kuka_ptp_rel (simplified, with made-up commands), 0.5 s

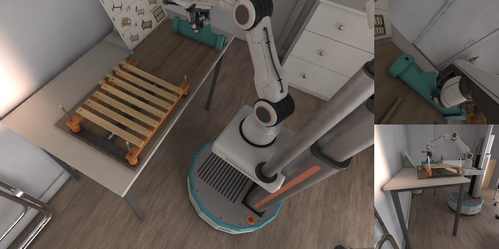R joints 16 36 77 -69 78 57, 659 -335 864, -21 -11 -97, 18 -98 7, 6, tips 22 55 176, 34 82 177, 10 82 178, -14 58 85, -30 58 76. Torso joints 384. Base. Camera 60 635 1617, 27 -46 -84, -79 -61 8

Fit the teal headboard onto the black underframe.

PTP_REL {A1 -0.04, A2 -0.25, A3 0.01, A4 0.00, A5 0.24, A6 -0.26}
GRIP(0.0)
SET_ring({ring_x -0.7, ring_y 2.5, ring_z -4.5})
SET_little({little_x -0.6, little_y 1.3, little_z -3.4})
SET_torso({t1 44.1})
